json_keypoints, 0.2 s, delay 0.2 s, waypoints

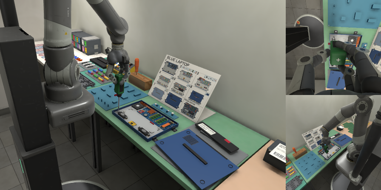R 381 86 221, 2 1 -100, 100 3 2, 35, tips 0 -20 173, 30 14 175, 0 38 178, -30 -1 175. Base. Camera -224 -868 737, 56 68 -47, 79 -61 5
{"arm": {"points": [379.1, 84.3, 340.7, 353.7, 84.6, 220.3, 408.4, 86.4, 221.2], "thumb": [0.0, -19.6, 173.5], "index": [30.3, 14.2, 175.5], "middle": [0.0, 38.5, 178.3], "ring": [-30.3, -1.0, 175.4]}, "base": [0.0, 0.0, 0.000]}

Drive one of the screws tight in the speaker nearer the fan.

{"arm": {"points": [370.7, 82.6, 341.8, 357.1, 84.2, 221.0, 396.7, 85.2, 223.0], "thumb": [0.0, 11.2, 157.5], "index": [30.3, 5.2, 172.3], "middle": [0.0, 2.2, 165.5], "ring": [-30.3, -2.8, 174.6]}}
